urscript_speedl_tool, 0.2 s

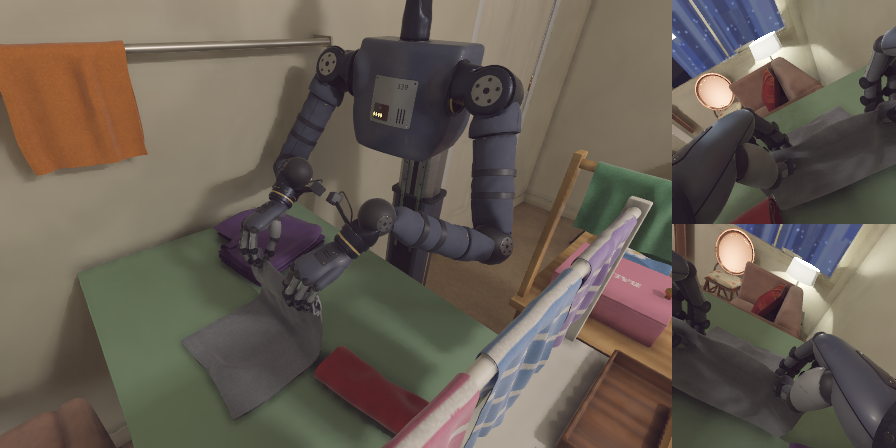R -152 491 630, -1 94 -33, -75 -23 -63, 3, tips 15 42 122, 21 59 125, 4 61 125, -13 56 122, -28 58 110. L -62 492 523, -32 95 5, 75 22 63, 7, tips 16 -39 123, 21 -61 125, 4 -61 125, -13 -56 122, -28 -58 110. Base. Camera 1441, 1 53 85, 100 -3 0

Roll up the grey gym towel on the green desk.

speedl(in_tool([-0.019, -0.148, 0.084, 0.35, -0.03, 0.08]), a=5) # right
rq_move(255) # right
set_thumb([0.000, 0.000, 0.000]) # right
set_index([0.000, 0.000, 0.000]) # right
set_middle([0.001, -0.007, 0.001]) # right
set_ring([0.000, 0.000, 0.000]) # right
set_little([0.000, 0.000, 0.000]) # right
speedl(in_tool([-0.022, 0.148, 0.086, -0.32, -0.01, -0.08]), a=5) # left
rq_move(255) # left
set_thumb([0.000, 0.000, 0.000]) # left
set_index([0.000, 0.000, 0.000]) # left
set_middle([0.000, 0.000, 0.000]) # left
set_ring([0.000, 0.000, 0.000]) # left
set_little([0.000, 0.000, 0.000]) # left
set_base([0.000, 0.000, 0.00])
